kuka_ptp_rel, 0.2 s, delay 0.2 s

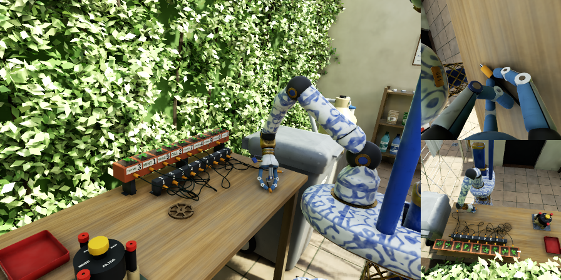R joints -8 46 -27 110 41 68 5, 394 10 17, -37 44 -82, 52 -63 -57, 22, tips 0 29 102, 13 6 146, -12 6 147. Torso joints 485. Base. Camera -42 1042 602, 58 -75 -32, -78 -62 4

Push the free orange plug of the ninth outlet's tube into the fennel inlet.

PTP_REL {A1 0.01, A2 -0.09, A3 -0.02, A4 0.12, A5 -0.01, A6 -0.04, A7 -0.07}
GRIP(16.0)
SET_index({index_x -15.1, index_y -9.6, index_z -11.4})
SET_middle({middle_x 13.6, middle_y -9.7, middle_z -9.7})
